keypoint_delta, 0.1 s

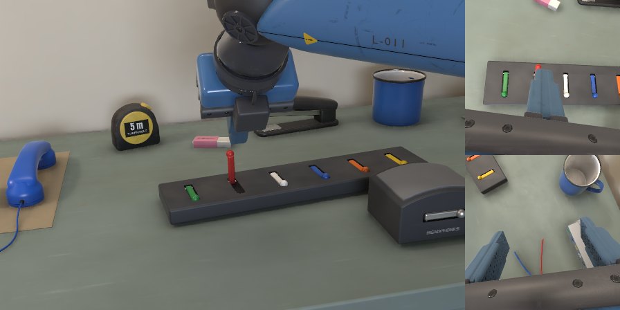R 399 103 786, -47 87 15, 8 -13 99, 94. L -3 209 610, -11 73 68, 99 0 15, 0. Camera 309, -2 37 93, 100 4 0

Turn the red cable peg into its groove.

R500500500 L490512530500491508500492508
